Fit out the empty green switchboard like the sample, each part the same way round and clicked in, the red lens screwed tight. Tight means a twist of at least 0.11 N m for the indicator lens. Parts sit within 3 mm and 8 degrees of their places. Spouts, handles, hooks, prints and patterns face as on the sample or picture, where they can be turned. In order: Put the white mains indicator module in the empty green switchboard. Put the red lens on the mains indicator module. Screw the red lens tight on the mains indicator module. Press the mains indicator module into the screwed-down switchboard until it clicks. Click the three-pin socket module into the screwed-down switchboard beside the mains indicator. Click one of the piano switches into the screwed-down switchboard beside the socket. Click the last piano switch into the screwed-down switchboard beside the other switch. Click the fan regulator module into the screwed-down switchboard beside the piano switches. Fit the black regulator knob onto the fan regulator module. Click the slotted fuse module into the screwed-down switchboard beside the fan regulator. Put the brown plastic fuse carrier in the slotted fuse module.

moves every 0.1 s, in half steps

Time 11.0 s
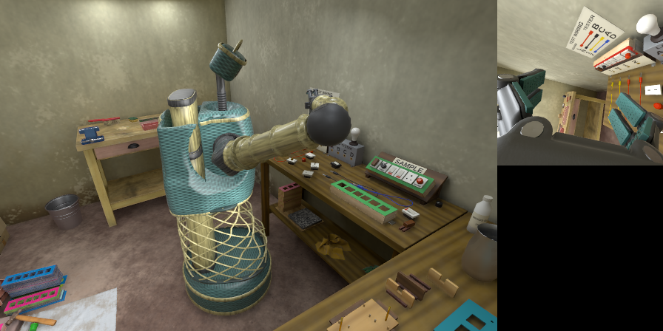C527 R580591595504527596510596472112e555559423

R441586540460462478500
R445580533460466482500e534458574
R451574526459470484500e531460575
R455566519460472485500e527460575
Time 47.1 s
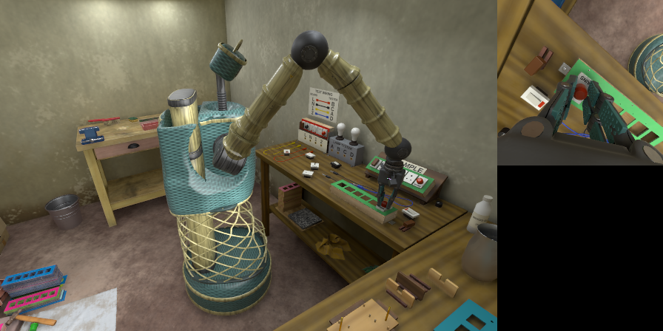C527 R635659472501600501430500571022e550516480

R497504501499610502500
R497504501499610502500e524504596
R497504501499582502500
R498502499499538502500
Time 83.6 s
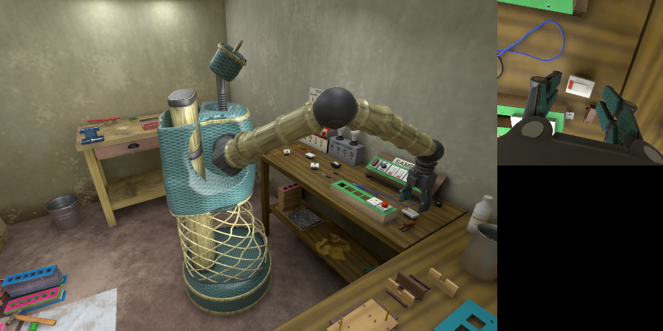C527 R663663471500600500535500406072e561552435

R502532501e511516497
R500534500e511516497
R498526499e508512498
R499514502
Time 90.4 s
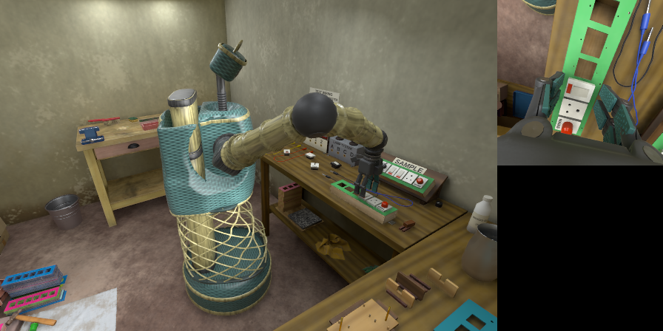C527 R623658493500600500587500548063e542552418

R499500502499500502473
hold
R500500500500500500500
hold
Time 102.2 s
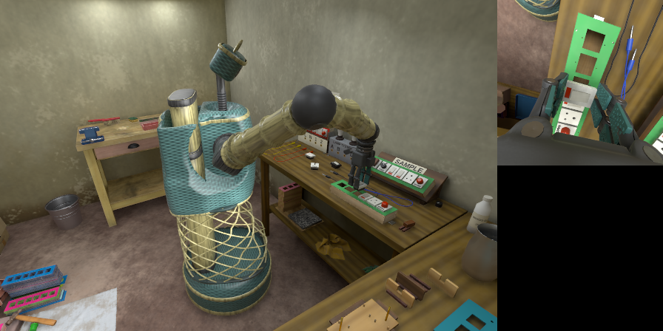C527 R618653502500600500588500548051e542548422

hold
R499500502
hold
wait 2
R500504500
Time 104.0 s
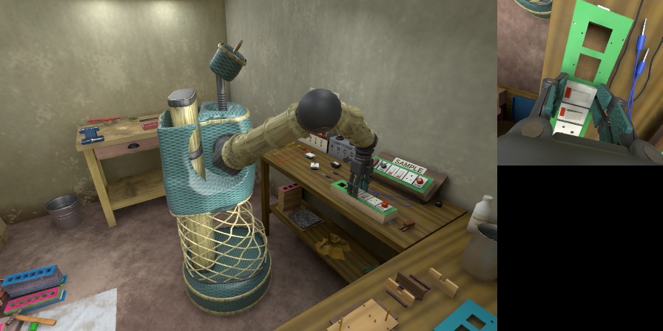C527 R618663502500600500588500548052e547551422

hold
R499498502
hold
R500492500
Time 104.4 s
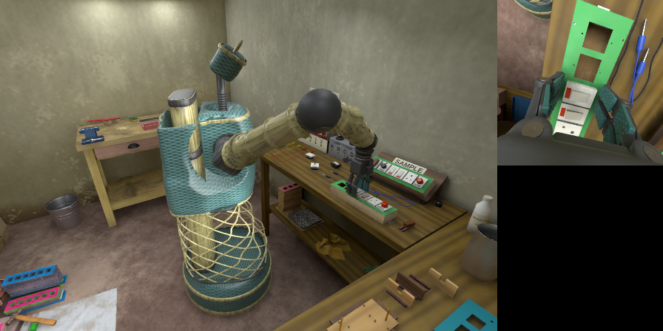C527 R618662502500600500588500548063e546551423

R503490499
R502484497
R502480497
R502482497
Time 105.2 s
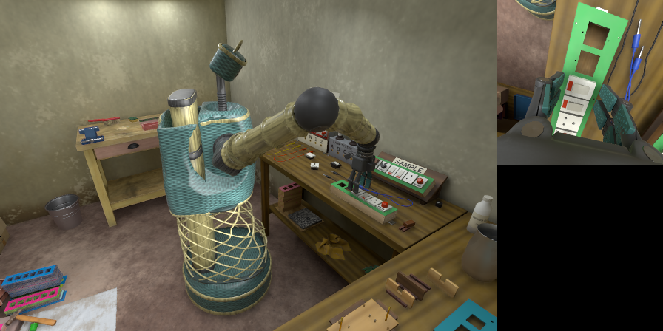C527 R619658501500600500588500548063e544549422

R499500502500500500473
hold
hold
hold
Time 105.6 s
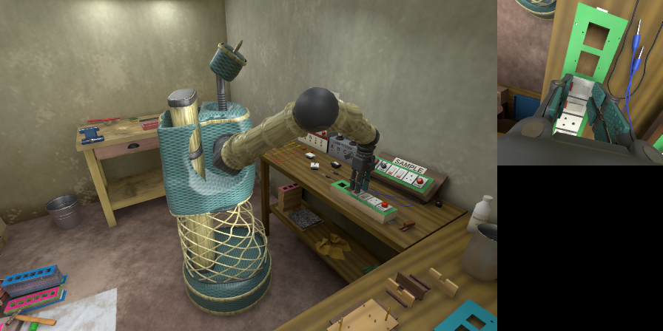C527 R619658501500600500588500548036e544549422

hold
R500504500
R500508500
R500512500
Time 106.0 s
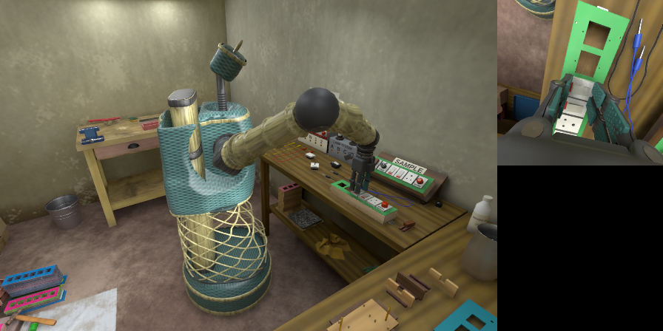C527 R619659501500600500588500548036e545550422

R499512502
R499516502
R499520502e509512496
R500524500
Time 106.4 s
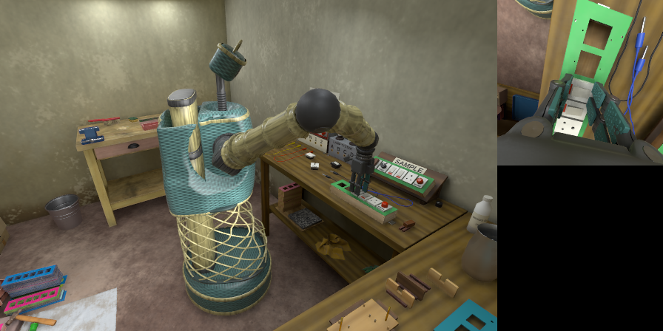C527 R619661501500600500588500548036e546551422

R500534500
R500542500
R498546499
R498546499
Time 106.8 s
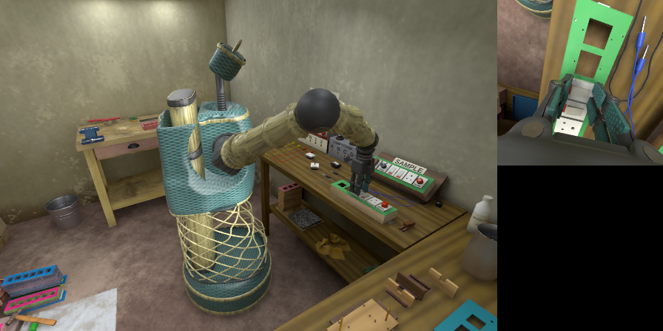C527 R619661501500600500588500548037e546551422

hold
hold
R498522499
R498500499
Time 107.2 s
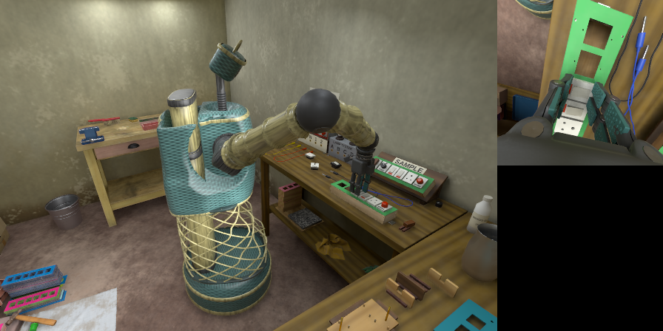C527 R619661501500600500588500548036e546551422

R499488502
R499480502
R499484502
R500494500
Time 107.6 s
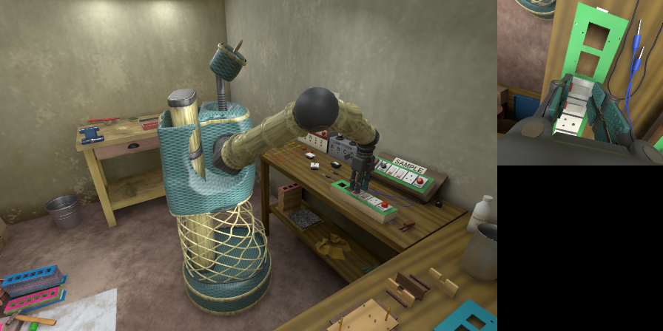C527 R618658501500600500588500548036e545549422

hold
hold
R499490502
R499482502
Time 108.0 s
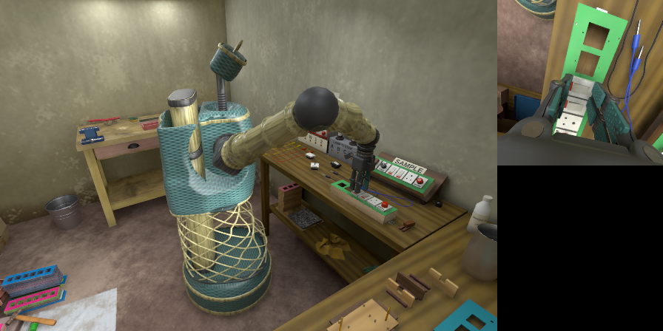C527 R619657501500600500588500548036e544549422

R497484510496496495500
R493490521492492489536
R486496545487486479500
R478498568483480470500e510442568
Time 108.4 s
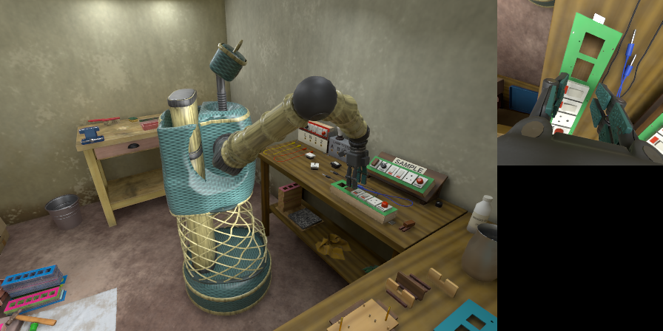C527 R616656508512599493583494555062e544543427

R473498590481476464500e518432590
R467498603483474465500e524430609
R465500608489472475500e526444609
R464502610494472485500e529464596
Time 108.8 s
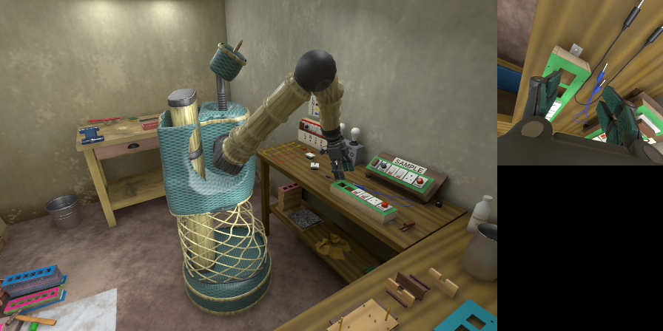C527 R609655531536593487568484572072e549529449

R464502610497472494500e531478584
R463500612498472499500e530486577
R462500614501472503500e531492572
R464500610502472508500e533500564
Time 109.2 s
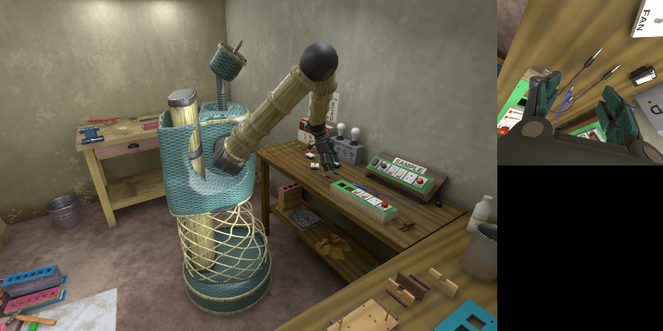C527 R601655555538592493551485585072e555525468

R464500610503472520500e542516551
R461500611503472531500e555534537
R463502603503474540500e566554525
R468502590501476544500e573566520
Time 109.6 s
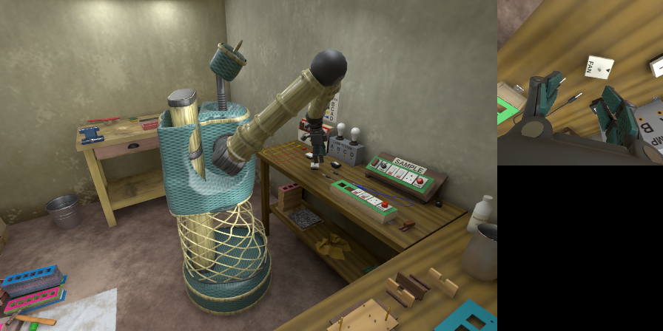C527 R593656576520598499537493592072e566530479

R479506566500480537500
R486510542501486526500
R493514521501492514500
R498514508
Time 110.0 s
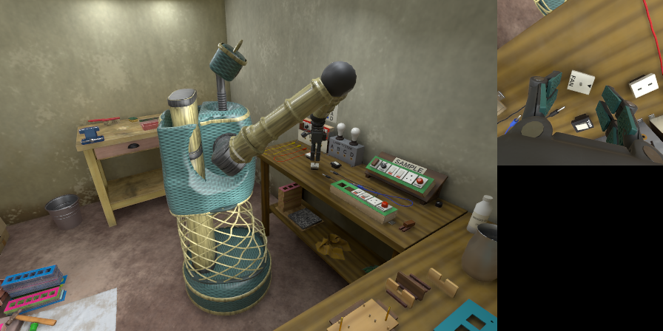C527 R590658586500600499527500596072e576540483

R501514503
R500512500
R500508500
hold
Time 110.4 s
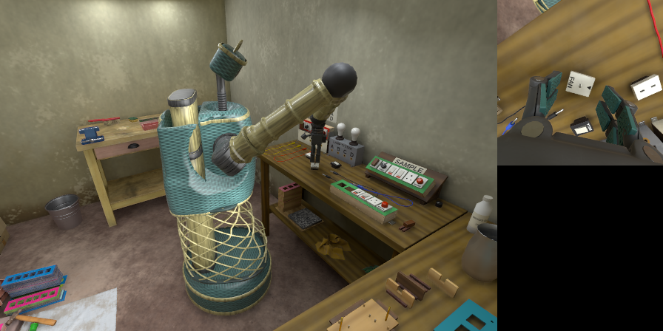C527 R590661586500600500527500596072e577541484

R500500500
hold
hold
R500504500
R500508500
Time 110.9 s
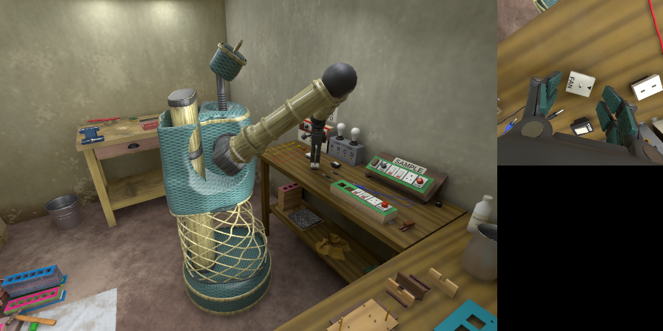C527 R590661586500600500527500596072e577541484

R500518500
R500528500
R499534502
R499532502e514518508
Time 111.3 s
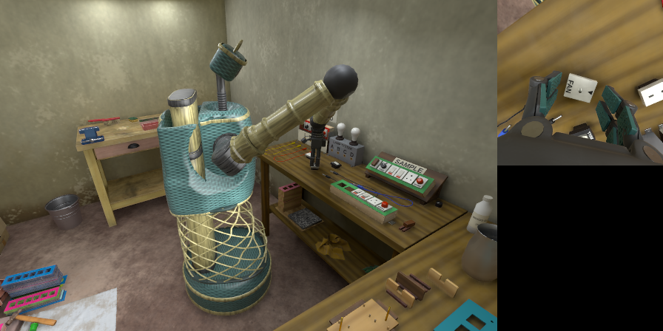C527 R590667586500600500527500596072e579543486

R500522500e511516504
R500512500e506508501
Re502500501
hold
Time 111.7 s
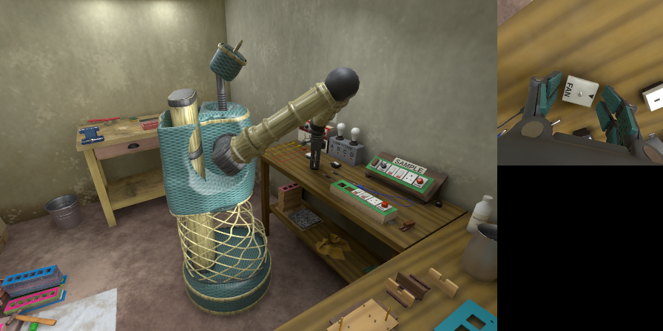C527 R590670586500600500527500596072e581545487

R500500500500500500465
hold
hold
hold
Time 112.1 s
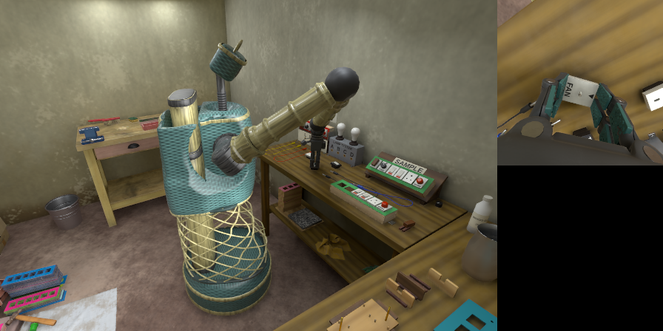C527 R590670586500600500527500596051e581545487

hold
hold
R500490500
R501478498
R503452490505504496500
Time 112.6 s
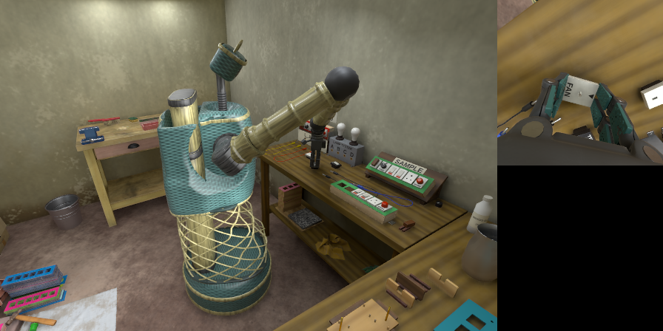C527 R590668586500600500527500596051e580544486

R507430479509508489500
R514426455514516478500e435448424
R523438430519524470500e418448406
R531462407521528466500e412456400
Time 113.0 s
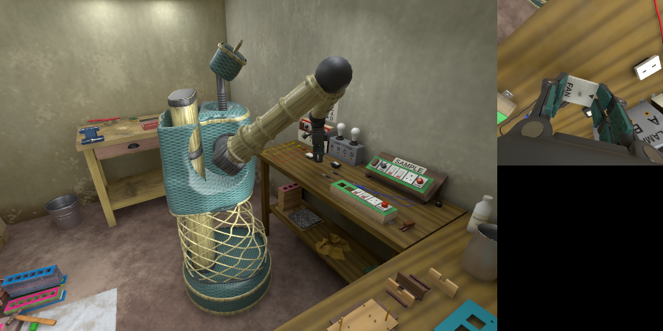C527 R593653577516598510537485591051e566534470

R535484396519530467500e419470407
R536496390513532477500e432488412
R536500387507532488500e446502417
R537500385502532497500e454514419
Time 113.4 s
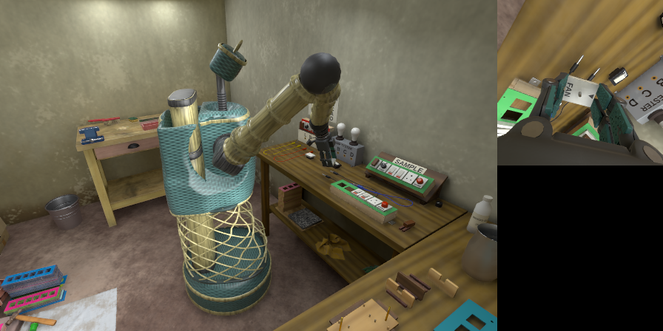C527 R601651553536592515553467578051e551531449

R535500384498532503500e457522421
R535500384496534516500e463528427
R534502386493534528500e475534438
R531502396492532539500e491538451
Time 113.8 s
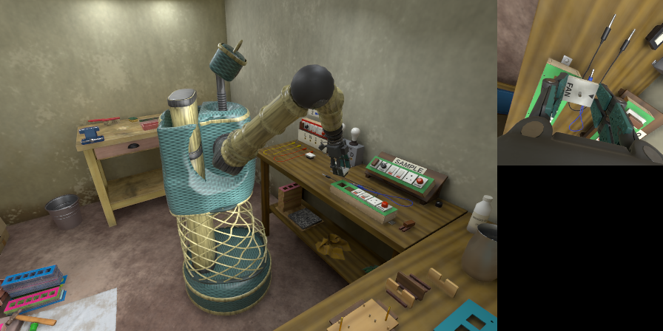C527 R608651528528596506574475563051e543538432

R527502407494528543500
R519502433496522537500
R513504457496516528500
R506506481498508515500
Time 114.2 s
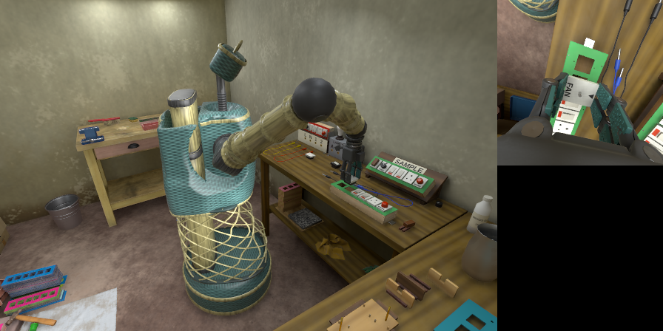C527 R613652512502600500587498549051e544544426

R501506494499502506500
R498506499
R499504502
R501502503
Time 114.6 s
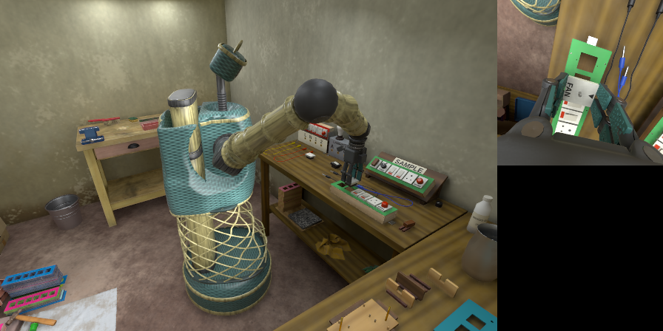C527 R613653511500600500587500549051e545545426

hold
R500500500
hold
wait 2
R500506500
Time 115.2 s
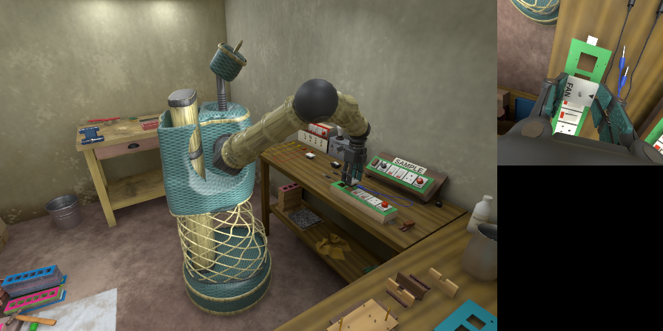C527 R613653511500600500587500549051e545545426

R502512501
R502516501
R500520500
R498522499
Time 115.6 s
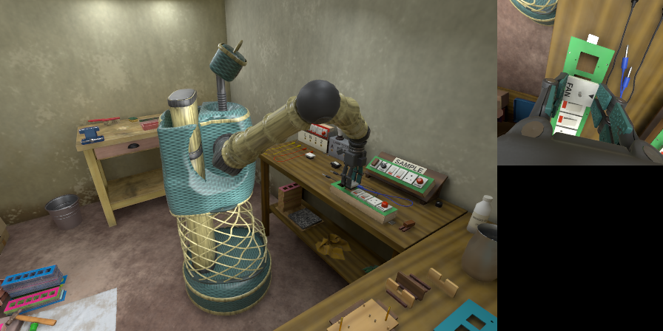C527 R613657511500600500587500549051e546546427

R500522500e511510497
R499520502
R499518502
R500514500
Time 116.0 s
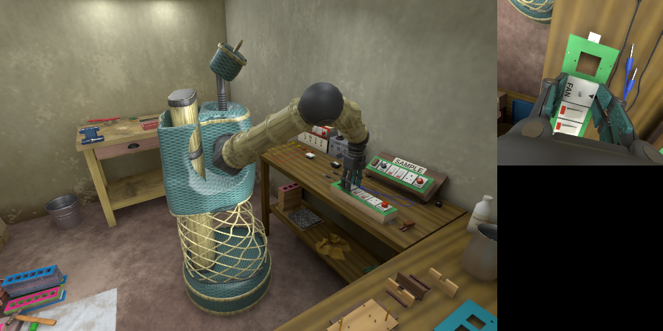C527 R613662511500600500587500549051e549547427

R500510500
hold
hold
R499502502500500500512
hold
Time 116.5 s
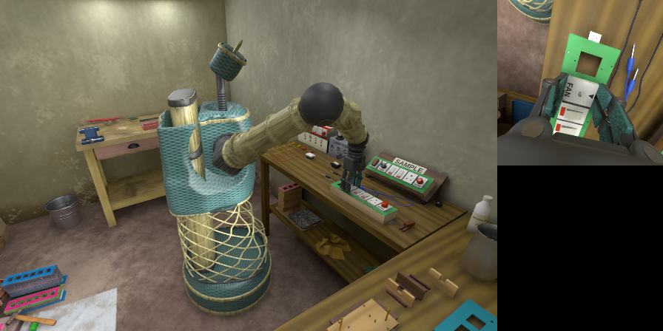C527 R613663511500600500587500549052e549547427

R500500500
R500496500
R499494502
R499490502
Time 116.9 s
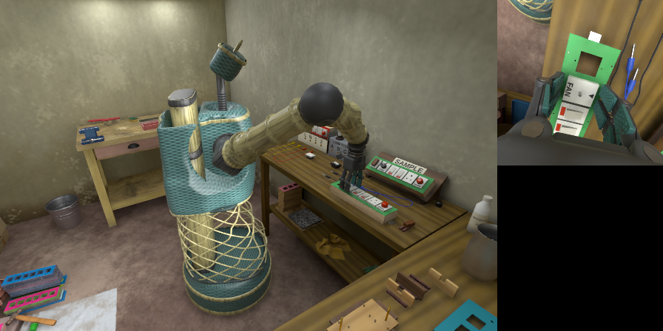C527 R613662511500600500587500549063e549547427

R500484500
R500480500
R500482500
R500488500
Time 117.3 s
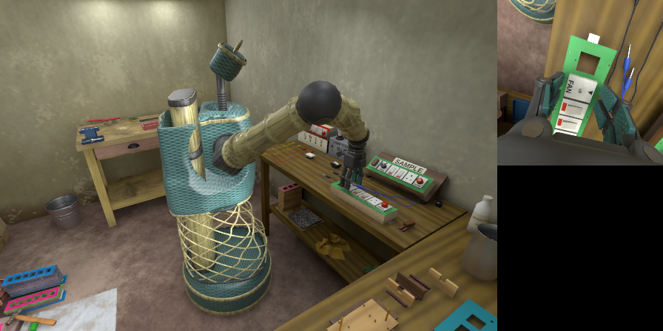C527 R613659511500600500587500549063e547546427

hold
hold
R499500502500500500473
hold
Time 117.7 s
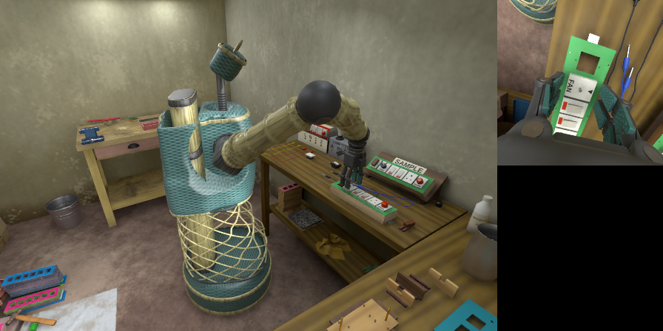C527 R613658511500600500587500549060e547546427

hold
hold
hold
R500504500
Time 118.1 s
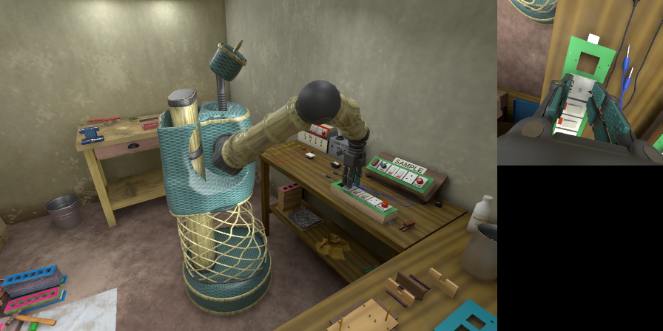C527 R613658511500600500587500549036e547546427

R500510500
R500512500
R500512500
R499514502e507510499
